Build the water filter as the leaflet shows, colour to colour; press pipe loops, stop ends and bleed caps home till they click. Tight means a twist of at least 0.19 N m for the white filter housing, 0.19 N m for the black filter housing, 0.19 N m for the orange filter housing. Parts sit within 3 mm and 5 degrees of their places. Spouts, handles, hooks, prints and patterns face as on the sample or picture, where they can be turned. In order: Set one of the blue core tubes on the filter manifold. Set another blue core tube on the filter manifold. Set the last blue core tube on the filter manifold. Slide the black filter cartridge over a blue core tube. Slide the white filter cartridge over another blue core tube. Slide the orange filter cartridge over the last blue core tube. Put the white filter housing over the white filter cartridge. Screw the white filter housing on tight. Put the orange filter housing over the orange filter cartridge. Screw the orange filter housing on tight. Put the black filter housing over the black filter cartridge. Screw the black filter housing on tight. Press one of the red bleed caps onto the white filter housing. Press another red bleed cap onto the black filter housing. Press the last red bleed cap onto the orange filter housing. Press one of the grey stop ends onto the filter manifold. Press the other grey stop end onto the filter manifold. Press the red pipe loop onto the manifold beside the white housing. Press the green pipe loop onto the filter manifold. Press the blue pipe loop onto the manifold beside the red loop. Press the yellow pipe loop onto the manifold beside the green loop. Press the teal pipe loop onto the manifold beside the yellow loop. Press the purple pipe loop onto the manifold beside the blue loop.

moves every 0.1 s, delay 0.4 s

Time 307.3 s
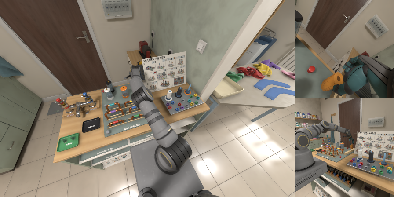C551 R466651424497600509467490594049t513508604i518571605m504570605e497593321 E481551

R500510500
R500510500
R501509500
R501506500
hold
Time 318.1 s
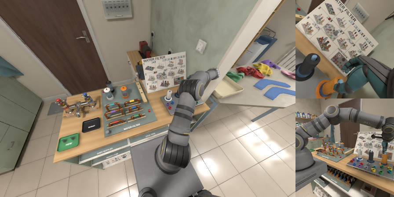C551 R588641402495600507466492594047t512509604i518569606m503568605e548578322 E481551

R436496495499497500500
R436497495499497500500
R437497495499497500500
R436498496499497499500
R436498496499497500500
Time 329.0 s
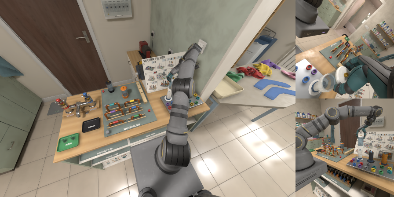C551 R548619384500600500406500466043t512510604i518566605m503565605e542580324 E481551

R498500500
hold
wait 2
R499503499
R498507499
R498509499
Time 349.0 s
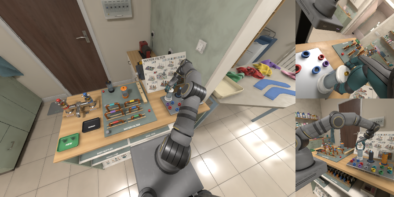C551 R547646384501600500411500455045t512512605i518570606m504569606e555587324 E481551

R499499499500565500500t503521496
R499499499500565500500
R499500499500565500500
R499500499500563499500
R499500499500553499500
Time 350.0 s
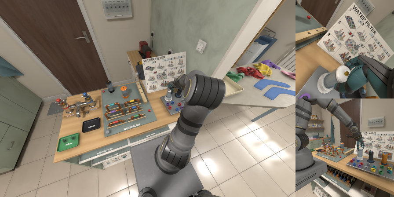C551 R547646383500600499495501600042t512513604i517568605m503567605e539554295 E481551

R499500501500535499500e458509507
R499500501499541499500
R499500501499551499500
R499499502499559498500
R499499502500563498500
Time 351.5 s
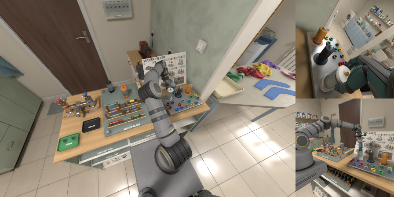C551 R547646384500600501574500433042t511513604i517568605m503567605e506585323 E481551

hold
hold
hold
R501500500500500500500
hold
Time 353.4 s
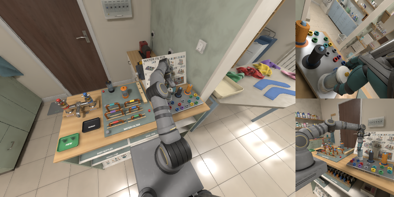C551 R548646384500600500558500419051t511508604i517572605m503571606e513591328 E481551

R499500499500435500500
R500500499500436499500
R500501499500436500500t500501500
R500501500500438500500
R500499500501447501500
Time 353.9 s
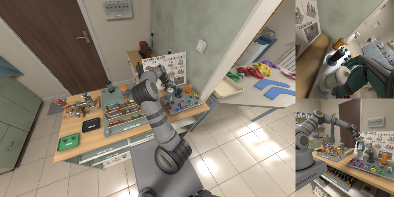C551 R547646384499600500600501502061t512503604i517576605m504576606e501572310 E481551

R501498501501458500500
R501498501501465500500e544491491
R501499501501468500500
R501499500500468501500e541498495
R502498501500467501500
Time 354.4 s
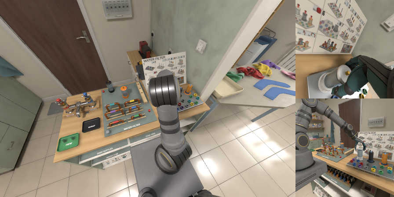C551 R547647383500600499548501588060t512503604i517576605m504576606e523554296 E481551

R501498501500466501500e534504500
R500499502500463501500
R499500501500453501500
R500499501500443501500
R502499501501437501500
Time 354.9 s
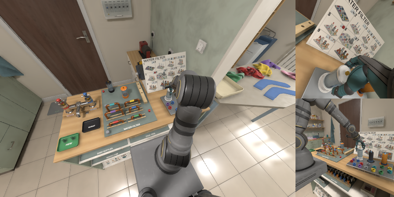C551 R547646383501600499498501600060t512503604i517576605m504576606e541554295 E481551

R502500501500435501500
R502501501500435501500
R501501501499436500500
R501501500500436500500
R500500500500438500500
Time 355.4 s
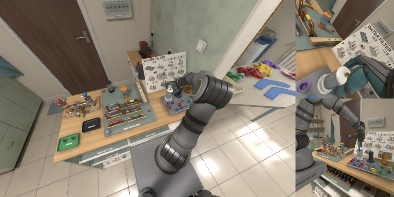C551 R547646383500600500425500566060t512503604i517576605m504576606e556563303 E481551

R500500500500442500500
R500500500499449499500
R499500500499457499500
R499499500499468499500
R499499500500481500500
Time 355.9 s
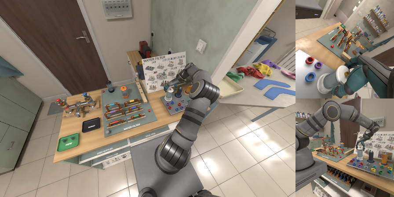C551 R547646384500600501402500480060t512503604i517576605m504576606e560579317 E481551

R500499500
hold
hold
hold
R500500500500501500500t500505500i500496500m500496499
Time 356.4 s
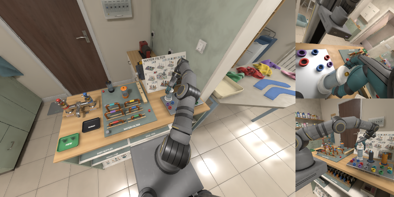C551 R548646383500600500432500426060t512503604i517576605m504576606e552593328 E481551

R500500500500502500500t500506500i500495500
Rt500506500m500495500
R500499500500502500500t500505500i500495500m500495500
R500499500500502500500t500505500i500495500m500495500
R500500500500504500500t500505500i500495500m500495500
R500500500500512500500t501500500i501500500m499500500
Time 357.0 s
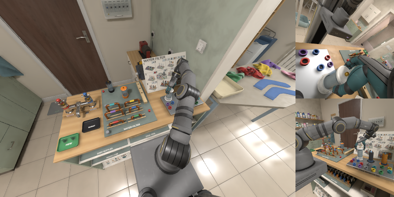C551 R548646384500600500433500426052t512507604i517572605m504572605e552594328 E481551

R500500500500523500500t501508500i500495500m500498500
R500500500500538500500t502516498i500490499m500496499
R500499500500549500500t502521496i499486498m501493498
R500499499500558500500
R499499499500562500500t502521496i499485498m500492499
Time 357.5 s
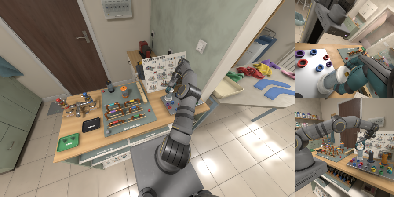C551 R548646384500600500422500437046t512510604i518569605m503569605e554590326 E481551

R499499499500564500500
R499499500500564500500
R499500500500564500500
R499500500500564500500
R499500500500564500500
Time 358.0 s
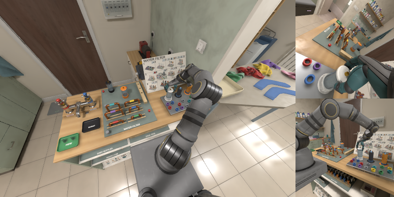C551 R547646383500600500402500521043t512512604i518567605m503567605e560571310 E481551

R500500500500562499500
R500500500500552499500
R500500500500541500500
R500500500500534500500
R500501500500532500500
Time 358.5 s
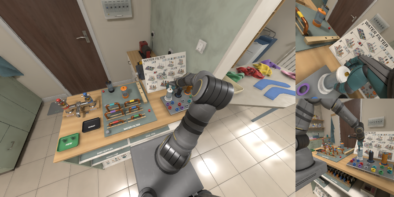C551 R547646383500600499458501591043t512512604i518567606m503567605e551558298 E481551

R499501500500532499500e458501505
R500501501499533499500
R500500501499534499500e457508508
R500500501499537499500
R501500501499546498500
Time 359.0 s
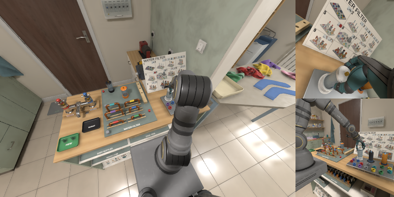C551 R547646383499600500520500598043t512512604i518568606m503568605e534553295 E481551

R501500501499556498500e449529521
R500499501499563498500
R500500501499561499500
R500500501499548499500
R500500500500534499500
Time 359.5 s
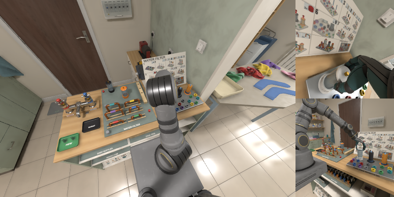C551 R547646384498600500580501560043t513512605i518568606m503568605e509560300 E481551

R501500500500526500500
R501500499500523500500t506521496m501491498
R501500499499522500500
R500499499499520500500
R500499499500516500500t508521496i497486497m499491498
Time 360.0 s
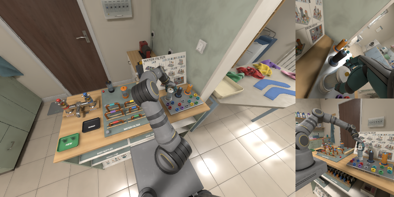C551 R547646384500600501600500492042t510513604i519567606m504568605e501574311 E481551

R500499499500512501500
R500499499500509501500t510521496
R500499499500497500500
hold
Rt512521496
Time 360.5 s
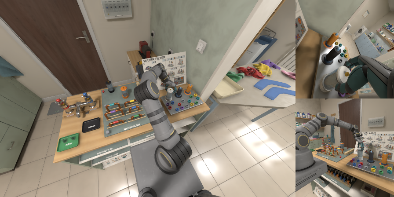C551 R547647384501600500594500465042t509513604i519567605m504568605e502580317 E481551

hold
hold
Rt506512498i498492499m500495499
Rt500501500i500499500m500499500
Rt500499500i500501500m500501500
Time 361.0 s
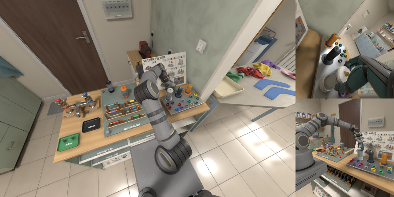C551 R547647384500600500595500468043t511512604i519567605m504568605e502579316 E481551

Rt500499500i500502500m500502500
Rt500498500i500502500m500502500
Rt500498500i500502500m500503500
Rt501491500i499508500m500507500
Rt501490500i499510500m500508500
Rt502492500i499507500m499506500
Ri499502500
Rt501499500
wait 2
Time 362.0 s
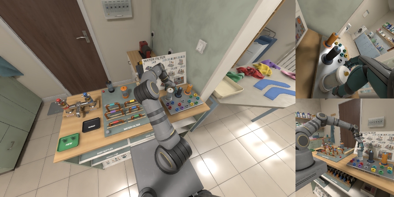C551 R547646384501600500594500467064t511501605i518579605m504578605e502579316 E481551

R500499500
R500493500
R501482500
R496473501500498500500
R484471502500492500500
R471476503500486500500
R461484503500482500500
R456492503499481500500
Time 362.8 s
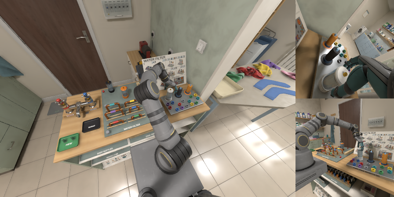C551 R547643384501600500595500467066t512500605i518578606m503578605e503577315 E481551

R453496504499480500500
R452498504500479500500
R452499505500479500500
R452499504500479500500
R453500505500480501500
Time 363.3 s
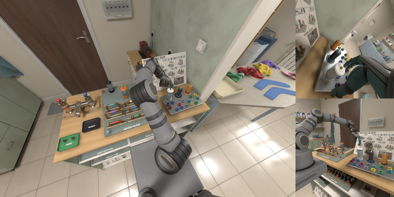C551 R532634385501600500600499491066t512500605i518578606m503578605e498572307 E481551

R453501504500480501500
R453501505500480501500
R452501504500479500500
R453502504500479500500
R453503504500479500500
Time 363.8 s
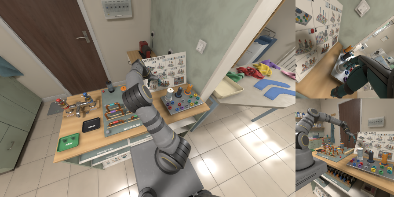C551 R512634387501600500598499521066t512500605i518578606m503578605e494571302 E481551

R453503505500479500500
R453503505500479500500
R453504505500480501500
R453505504500480501500
R453506504500480501500
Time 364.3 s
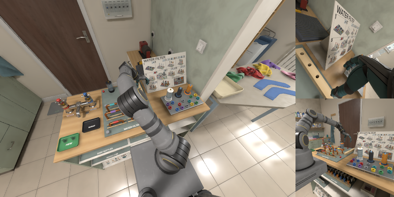C551 R489635388501600500586499552066t512500605i518578606m503578605e490572299 E481551

R456507504500480500500
R460508504500481501500
R467509504500484501500
R476510503500488501500
R485508502500492500500
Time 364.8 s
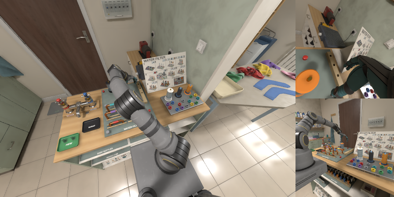C551 R467637390501600500564500576066t512500605i518578606m503578605e487576299 E481551

R494505501
hold
R501500500
hold
hold
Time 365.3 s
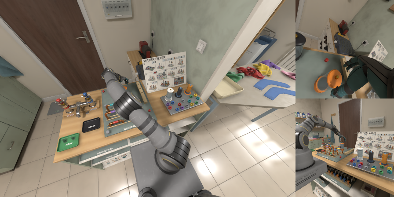C551 R453641391501600500545500589066t512500605i518578606m503578605e485580301 E481551

hold
hold
R502499501
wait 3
R502504501500499501500
R502508501500498501500
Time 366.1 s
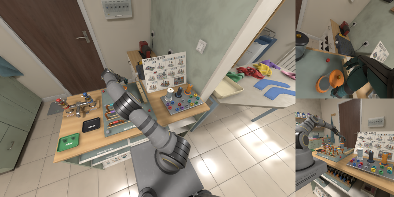C551 R452642391501600500544500590066t512500605i518578606m503578605e485581301 E481551

R502511501
R501511500
R500511500
R500510500
R501510501
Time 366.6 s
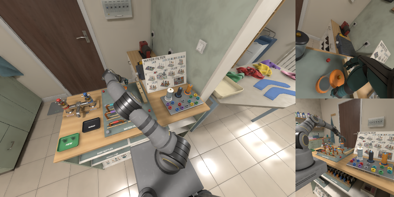C551 R453643391500600500543500590066t512500605i518578606m503578605e485580301 E481551

R501509501
R501506501
R501503500
hold
hold
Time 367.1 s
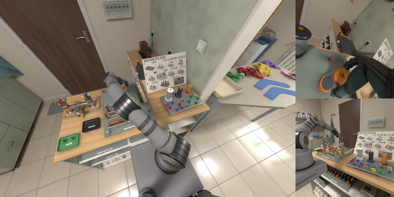C551 R453649391500600500542500591066t512500605i518578606m503578605e484582301 E481551

hold
Rt500505500i500496500m500495500
hold
Ri500496500
Rt500504500i500496500m500495500
Rt500504500i500496500m500495500
Rt500504500i500496500m500495500
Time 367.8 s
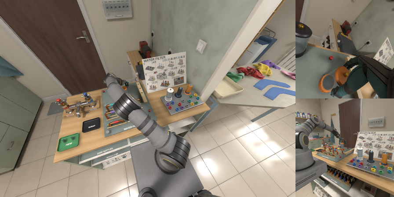C551 R453650391500600500542500591062t513502605i518576606m503576605e484583301 E481551

Rt500504500i500496500m500495500
Rt500504500i500495500m500495500
Rt500504500i500495500m500495500
Rt500499500i500499500m500499500
Rt500506499i500497499m500498499
Rt501513499i500494499m500497499
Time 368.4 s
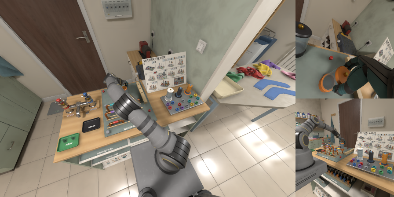C551 R453650391500600500542500591047t513509605i517569605m503568606e484583301 E481551

Rt501519498i500490499m500495499
Rt501517498
Rt501517498i500489499m500492499
hold
hold
R501499500m501493498
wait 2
R501498501
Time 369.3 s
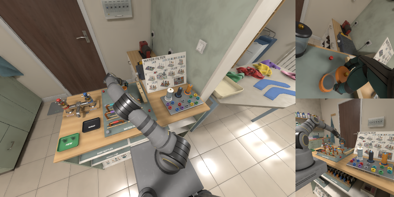C551 R453650391500600500542500591043t513510605i518567605m503566606e484583301 E481551

R501497501
R503492500
R508485499500498500500
R519477498500495500500
R534472498500491500500
R546471497500489500500
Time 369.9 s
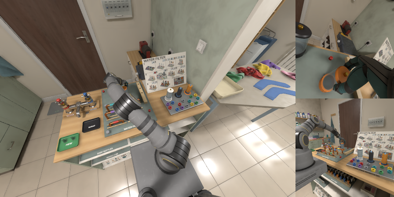C551 R453649391500600500542500591043t513510605i518566605m504566605e484582301 E481551

R554472496500488500500
R556474495500488500500
R556475495500487500500
R556476496500487499500
R556477496500487499500
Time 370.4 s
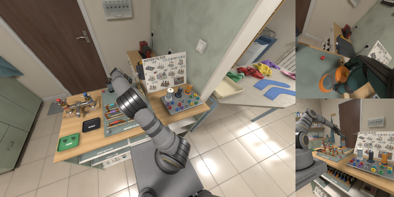C551 R465639391500600500532500595043t513510605i518566605m504566605e490571297 E481551

R556478496499488500500
R556478495499488500500
R557478496500488500500
R557479496500487499500
R557480496500487499500
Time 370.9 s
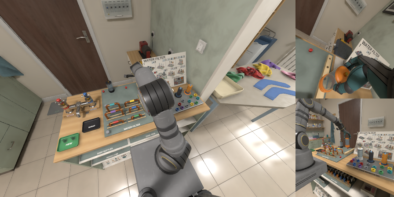C551 R491628389500600501512499599043t513510605i518566605m504566605e509556291 E481551

R557481496500487500500
R557482495500487500500
R558482496500487500500
R555484496500487499500
R551488497500488499500
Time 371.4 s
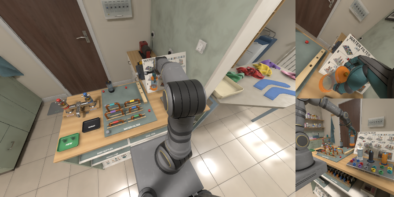C551 R517618387500600500492500600043t513510605i518566605m504566605e525550286 E481551

R543493497500490499500
R533499498500493500500
R521502499499495500500
R510502500
hold
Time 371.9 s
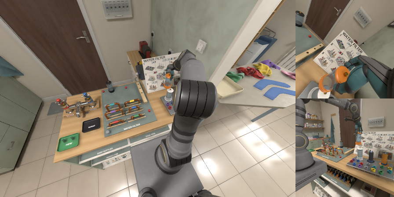C551 R542611385500600501473499596043t513510605i518566605m504566605e531550286 E481551

hold
R500499500
hold
hold
hold
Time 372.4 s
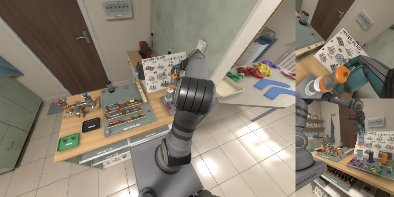C551 R549611384500600500467500594043t513510605i518566605m504566605e533551289 E481551

R499500500
hold
hold
R500500501
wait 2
B500499500
B500492500
B501479500
